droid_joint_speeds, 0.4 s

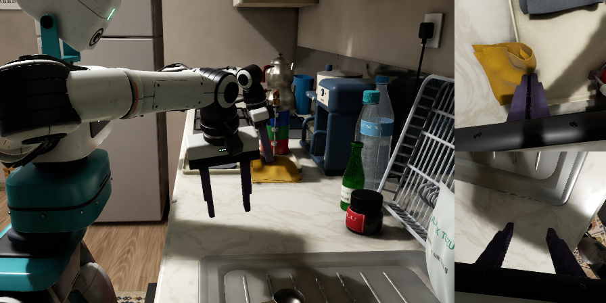R joints 129 58 -120 113 -65 70 133, 434 -208 99, 10 27 -96, -99 -7 -13, 60. L joints 93 44 -87 86 81 -86 43, 585 257 53, 25 2 -97, 0 100 2, 3. Torso joints 333. Base. Camera 389 -973 446, 5 96 -29, 100 -5 0

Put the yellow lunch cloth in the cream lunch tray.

[0.00, 0.00, 0.00, 0.00, 0.00, 0.00, 0.00, 0.53, 0.04, 0.09, -0.07, 0.03, -0.02, 0.05, -0.06, 0.96, -0.002, 0.000, 0.000, 0.000]
